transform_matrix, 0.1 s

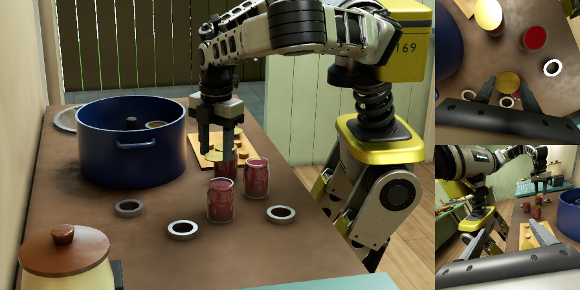R 270 -261 192, -33 93 -17, 94 34 0, 88. L 353 196 124, 0 -1 -100, -74 67 -1, 51. Base. Camera 413 1402 637, -5 -92 -38, -100 5 0
right matrix: -0.057 0.941 -0.334 0.270 0.159 0.338 0.927 -0.261 0.986 0.000 -0.169 0.192; gripper: 0.088
left matrix: -0.668 -0.744 0.000 0.353 -0.744 0.668 -0.010 0.196 0.007 -0.007 -1.000 0.124; gripper: 0.051
base: 0.000 0.000 0.000

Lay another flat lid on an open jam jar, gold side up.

right matrix: -0.057 0.941 -0.334 0.270 0.160 0.339 0.927 -0.262 0.986 0.000 -0.170 0.192
left matrix: -0.668 -0.744 -0.001 0.354 -0.744 0.668 -0.002 0.246 0.002 0.000 -1.000 0.123; gripper: 0.046
